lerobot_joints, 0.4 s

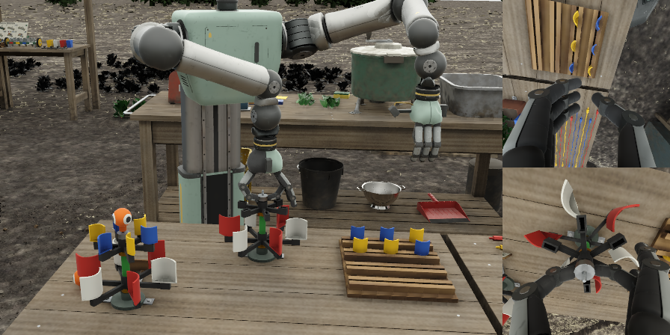R joints 96 15 -111 112 -70 -1 108, 415 -33 1006, -1 -1 -100, 21 98 -1, 21, tips 0 -22 129, 23 79 145, 0 16 130, -23 78 145. L joints 120 48 -127 93 -75 18 109, 558 355 1133, 0 0 -100, -92 39 0, 17, tips 0 18 145, 23 -16 147, 0 -17 147, -23 -16 146. Torso joints 876. Base. Camera 1660 -600 1550, -87 37 -31, 39 92 1
{"right_j1.pos": 96.0, "right_j2.pos": 14.8, "right_j3.pos": -111.0, "right_j4.pos": 111.9, "right_j5.pos": -70.3, "right_j6.pos": -1.4, "right_j7.pos": 108.0, "right_grip.pos": 16, "right_thumb_x.pos": 0.0, "right_thumb_y.pos": -22.1, "right_thumb_z.pos": 128.9, "right_index_x.pos": 23.0, "right_index_y.pos": 79.1, "right_index_z.pos": 145.0, "right_middle_x.pos": 0.0, "right_middle_y.pos": 16.3, "right_middle_z.pos": 130.2, "right_ring_x.pos": -23.0, "right_ring_y.pos": 77.6, "right_ring_z.pos": 144.9, "left_j1.pos": 119.9, "left_j2.pos": 47.9, "left_j3.pos": -126.7, "left_j4.pos": 93.3, "left_j5.pos": -74.9, "left_j6.pos": 18.5, "left_j7.pos": 108.7, "left_grip.pos": 13, "left_thumb_x.pos": 0.0, "left_thumb_y.pos": 17.8, "left_thumb_z.pos": 144.7, "left_index_x.pos": 23.0, "left_index_y.pos": -16.2, "left_index_z.pos": 146.5, "left_middle_x.pos": 0.0, "left_middle_y.pos": -16.7, "left_middle_z.pos": 146.9, "left_ring_x.pos": -23.0, "left_ring_y.pos": -16.1, "left_ring_z.pos": 146.4, "t1.pos": 875.9, "forward.pos": 0.0, "left.pos": 0.0, "turn_left.pos": 0.0}

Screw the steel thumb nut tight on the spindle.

{"right_j1.pos": 96.0, "right_j2.pos": 15.4, "right_j3.pos": -109.8, "right_j4.pos": 112.5, "right_j5.pos": -71.5, "right_j6.pos": -1.1, "right_j7.pos": 155.0, "right_grip.pos": 6, "right_thumb_x.pos": 0.0, "right_thumb_y.pos": -22.2, "right_thumb_z.pos": 128.9, "right_index_x.pos": 23.0, "right_index_y.pos": 78.7, "right_index_z.pos": 145.1, "right_middle_x.pos": 0.0, "right_middle_y.pos": 15.7, "right_middle_z.pos": 130.2, "right_ring_x.pos": -23.0, "right_ring_y.pos": 78.3, "right_ring_z.pos": 144.7, "left_j1.pos": 120.6, "left_j2.pos": 47.9, "left_j3.pos": -126.6, "left_j4.pos": 93.4, "left_j5.pos": -75.6, "left_j6.pos": 18.9, "left_j7.pos": 108.5, "left_grip.pos": 13, "left_thumb_x.pos": 0.0, "left_thumb_y.pos": 18.0, "left_thumb_z.pos": 144.7, "left_index_x.pos": 23.0, "left_index_y.pos": -16.3, "left_index_z.pos": 146.5, "left_middle_x.pos": 0.0, "left_middle_y.pos": -17.3, "left_middle_z.pos": 146.2, "left_ring_x.pos": -23.0, "left_ring_y.pos": -16.0, "left_ring_z.pos": 146.3, "t1.pos": 870.1, "forward.pos": 0.0, "left.pos": 0.0, "turn_left.pos": 0.0}
